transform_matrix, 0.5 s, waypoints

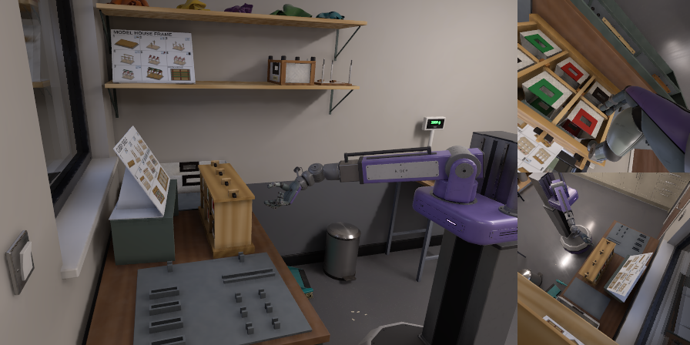R 687 -317 212, 99 6 12, 12 0 -99, 59, tips 15 11 122, 23 85 123, 6 85 123, -8 31 78, -18 32 70. Base. Camera 1114 978 757, -27 -91 -31, -96 27 3
matrix: 0.059 0.121 0.991 0.687 -0.998 0.003 0.059 -0.317 0.004 -0.993 0.121 0.212; gripper: 0.059; thumb: 0.015 0.011 0.122; index: 0.023 0.085 0.123; middle: 0.006 0.085 0.123; ring: -0.008 0.031 0.078; little: -0.018 0.032 0.070
base: 0.000 0.000 0.000

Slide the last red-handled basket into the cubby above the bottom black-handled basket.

done
